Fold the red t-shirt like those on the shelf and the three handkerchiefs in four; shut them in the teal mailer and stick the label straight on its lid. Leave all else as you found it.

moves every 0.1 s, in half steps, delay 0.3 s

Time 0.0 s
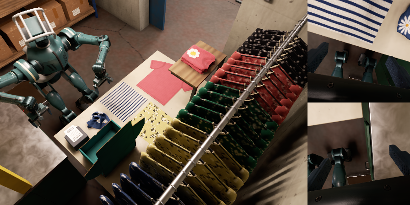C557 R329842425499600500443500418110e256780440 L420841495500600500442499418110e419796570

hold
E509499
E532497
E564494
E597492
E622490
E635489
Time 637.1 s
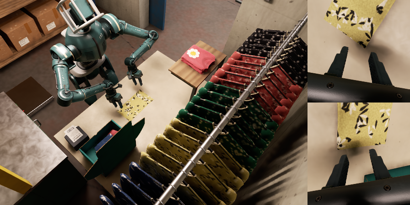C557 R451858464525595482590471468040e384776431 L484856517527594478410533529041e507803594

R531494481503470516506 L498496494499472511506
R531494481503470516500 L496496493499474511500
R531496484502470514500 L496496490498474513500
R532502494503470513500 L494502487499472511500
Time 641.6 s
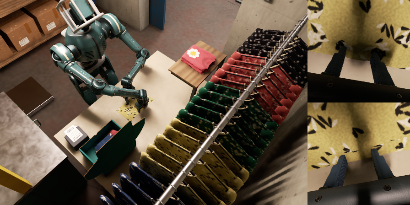C557 R490876471494600504565500576046e424794464 L467874491506600496435500424047e491822564

hold
hold
R498508501 L501506502502500499500
R498508501501500502495 L501506502502500499495
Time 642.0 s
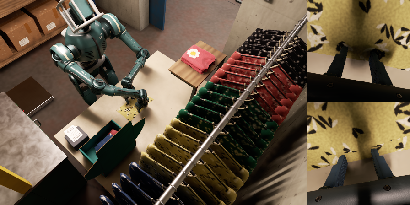C557 R490876470495600504565501576040e424794464 L467875491505600495435500424040e491822564

hold
R498506501501500502493 L501508502502500499493
hold
R500508500500500500494 L503506503502500499494
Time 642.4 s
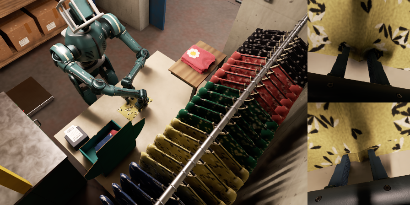C557 R490876471494600504565501576035e424794464 L467875491505600496435500424035e491822564

hold
R497508500500500500494 L501508502501500502494
hold
R499508498501500502494 L501506502502500499494
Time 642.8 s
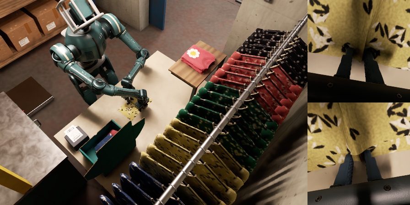C557 R490876471494600504565501576022e424794464 L467875491506600495435500424023e491822564

hold
R498508501501500502494 L501508502500500500494
R498508501500500500494 L501508502500500500494
hold
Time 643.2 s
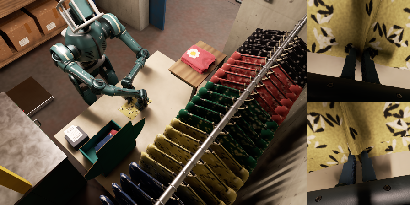C557 R490876471494600504565501576012e424794464 L467875491506600496435500424012e491822564

hold
L503506503
R497506500
hold
R499508498 L503508503
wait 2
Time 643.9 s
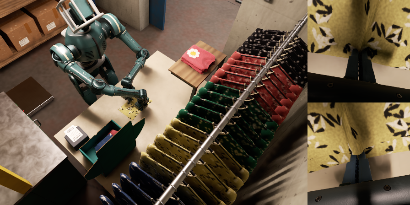C557 R490876471495600504565500576003e424794463 L467875491505600495435500424004e491822564

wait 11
R497506500
hold
R499508498
hold
hold
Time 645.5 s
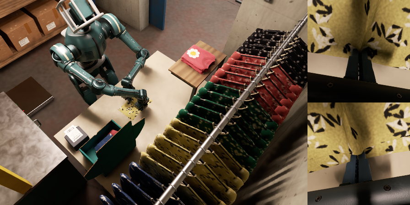C557 R490876471495600504565500576003e424794463 L467875491505600495435500424004e491822564

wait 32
R497484500501502502500 L501484504503502500500
R497460500503504500500 L501460504503504500500
R499444498 L500444500
R499442498500502500500 L498444501
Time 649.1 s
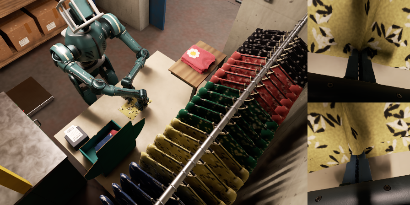C557 R490875471494600504565501576002e423793463 L467874491505600496435501424004e491822564

R500444500 L500444500
R500446500 L502446499
R499446498500502500500e496464490 L500446500500502500500e518464487
R497444497500504500500e496462490 L500446500500504500500e525450486
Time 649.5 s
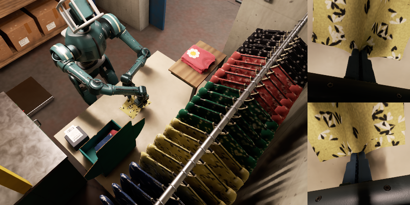C557 R490863471495600505567500575002e422786458 L467861491505600496434501425004e493818562

R497444497500506500500e494466490 L504446502500506500500e525446489
R496448495501508502500e492470488 L503446503503510500500e522446489
R492450494502518499500 L507448505503518500500e523446496
R488450492503528497500 L512452508502528499500e524444503
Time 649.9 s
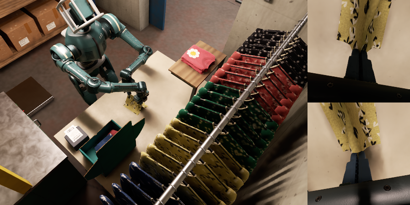C557 R489850470495600505569500573002e420778455 L468849491505600496432501427004e498808560

R487452491503532497500 L513452509503532497500e525440508
R485456489502532499500 L512454511503532497500e521438506
R484460490502532499500 L512462508502532496500e515456508
R482468492503532497500 L512468505502534496500e509474508
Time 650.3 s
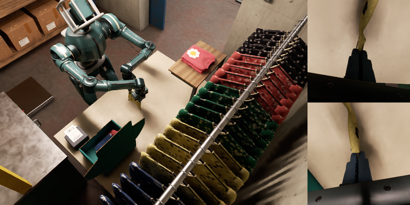C557 R487839468498600508581497559002e416772451 L470838493506600496419503441004e503796560

R481474493502534496500 L513474502502534496500e505480503
R479476494502534496500 L513476500500532497500
R479476494503532497500 L513476500500532497500
R478478493503532497500 L514476501500532497500
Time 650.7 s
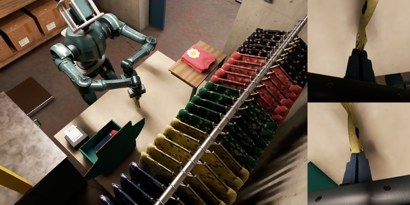C557 R483832466502600509593495536002e410767445 L472831494508600496407506464004e505788561

R478478493500532497500 L511478501500532497500
R479478494500532497500 L511478501500532497500
R479476494503532497500 L511478501502532496500
R478476493503532497500 L513478500499532496500
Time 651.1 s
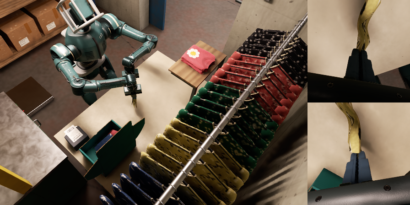C557 R479827465507599509599492512002e403763441 L475825494509599493401508487004e506785563

R478480496502532496500e471478488 L512478495499534496500
R480482501499532496500 L510480494499534496500
R479482503499532496500 L509482489496532495500
R479482503499532496500 L509482489496532495500
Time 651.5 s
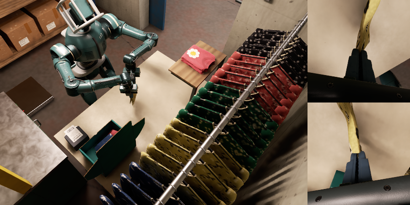C557 R474822464512599508599489487002e396760438 L478820494510599491401511513004e507782564

R479482503499532496500 L509482489498532494500
R479482503498532494500 L511482491498532494500
R477482501498532494500 L511482491497532497500
R479482503499532496500e473476497 L509482489497532497500
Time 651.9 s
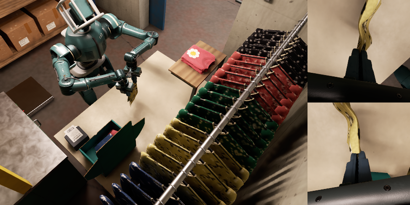C557 R469818465517599503592486464002e391756436 L480816492510598486408515536004e508779565

R479482503500532494500 L508482488496532495500
R479482503499530496500 L508482491496530495500
R487490500499520498500 L506490495497518497500
hold
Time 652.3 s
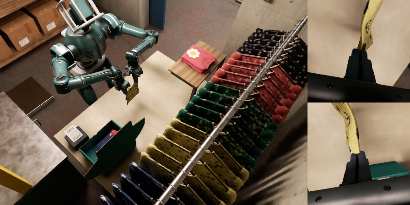C557 R464814465521598497580481443002e385751435 L482812489509598481420519557004e508778566

R500500500500500500500
L499500498
hold
hold
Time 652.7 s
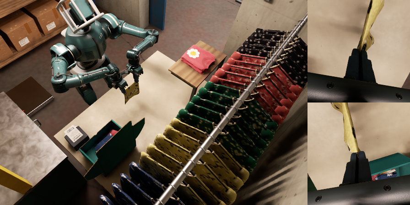C557 R463812465522598495574480436002e384750435 L483811489509597479425521563004e508777566

hold
hold
hold
hold
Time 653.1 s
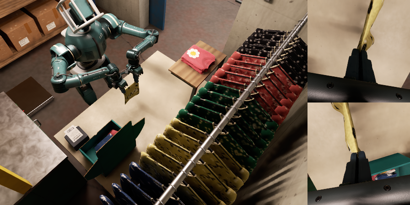C557 R463812465522597495574480436002e384750435 L483811489509597479425521563004e508777566

hold
hold
B500499500
B500495499
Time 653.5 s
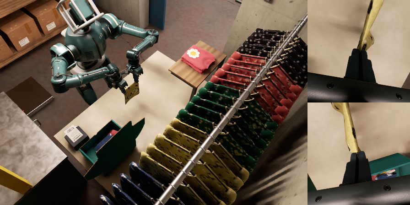C557 R463812465522597495574480436002e384750435 L483811489509597479425521563004e508777566

L500500500 B500490497
B501485495
B501480493
B501476492
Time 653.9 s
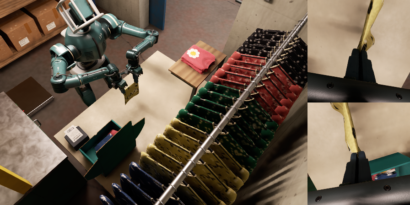C557 R461812464522597495574480436002e382750434 L481811487509597479425521563004e507777564

B501472491
B501469490
B501466489
B502465488
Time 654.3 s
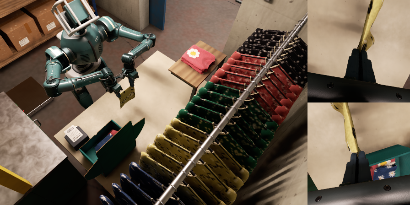C557 R453812454522597494573480434002e373750426 L473811477509597479427521565004e501777553

B502464488
B501464488
L500500500500502500500 B501465489
B501467489
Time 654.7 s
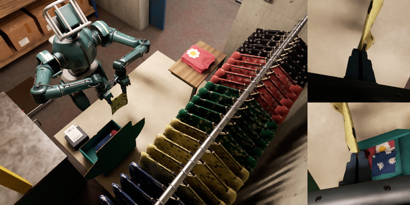C557 R439812439521597494570480432002e359750414 L460811461508597479429521568004e491777537

B501470490
B501473491
B501476492
B501481494
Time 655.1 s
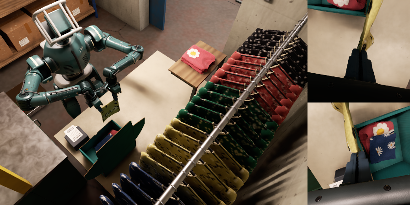C557 R426812426521597493568480429002e345750404 L448811448507597478432521571004e481777522

B501486495
B500491497
hold
hold
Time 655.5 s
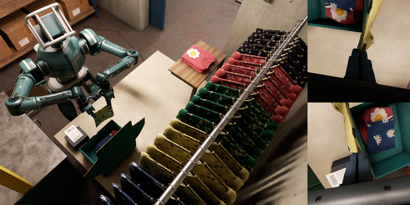C557 R418812419521597493566480428002e336750398 L440811439507597478434521572004e475777513

hold
hold
hold
hold
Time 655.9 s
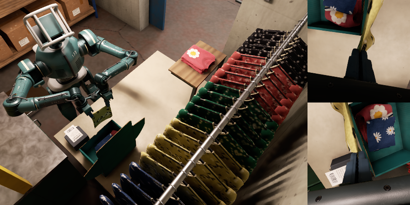C557 R417812418521597492566480428002e335750397 L440811439506597478434521572004e474777513

hold
hold
hold
hold
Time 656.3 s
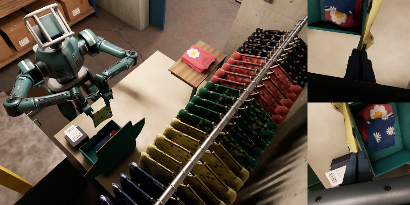C557 R417812418521597492566480428002e335750397 L439811439506597478434521572004e474777513

hold
hold
R508500480499498499500 L506498481499498499500
R514498461496496496500 L511498464496496496500
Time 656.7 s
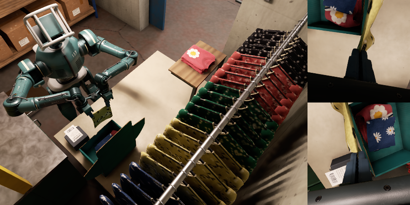C557 R417812418521597492566480428002e335750397 L439811439506597478434521572004e474777513

R516498453494496495500 L514498455494496495500
R518498454494496495500 L514498455496496496500
R516498455497496494500 L514498458496496496500
R516498455497496494500 L512498457494496495500
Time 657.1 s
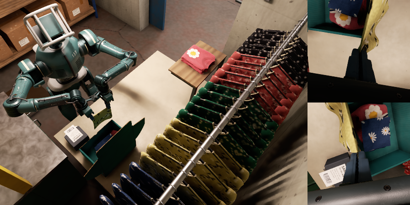C557 R419812411524597490567477430002e334751397 L441811432509597476433524570004e472777509

R518498454494496495500 L514498455494496495500
R518498454494496495500e500500500 L514498458496496496500
R516500455496498496500 L514500458496496496500
R518502457496498496500 L515504457494498495500
